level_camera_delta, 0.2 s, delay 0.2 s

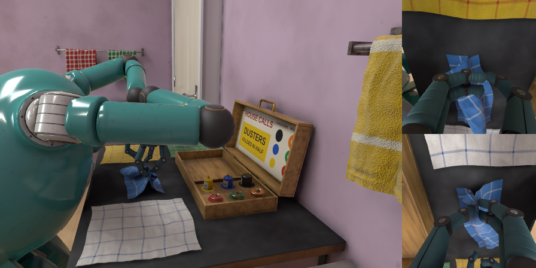R -145 343 832, 0 100 0, -97 0 -26, 0, tips 0 4 144, 12 23 146, -12 19 145. L -238 363 992, -5 100 -2, 97 5 24, 3, tips 0 38 143, 12 17 119, -12 17 119. Base. Camera 413, 0 25 97, 100 -2 0

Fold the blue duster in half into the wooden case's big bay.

R500500500500500500499t500501500i500500500m500499500 L484503490500500501497t500496498i500500500m500500501 B500500500
